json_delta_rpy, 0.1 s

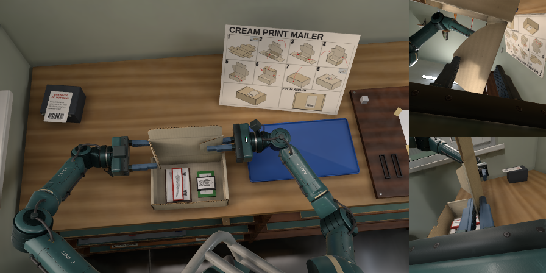R 508 -1 160, 2 100 -3, 100 -2 0, 8. L 499 174 156, -3 -100 -5, 100 -3 0, 62. Base. Camera 63 62 1298, 39 -4 -92, -10 -100 0

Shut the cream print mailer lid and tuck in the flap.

{"right": {"grip": 0.00}, "left": {"position": {"x": 1.1, "y": 6.9, "z": 15.3}, "rotation": {"roll": -0.3, "pitch": 0.5, "yaw": 0.1}, "grip": 0.51}}
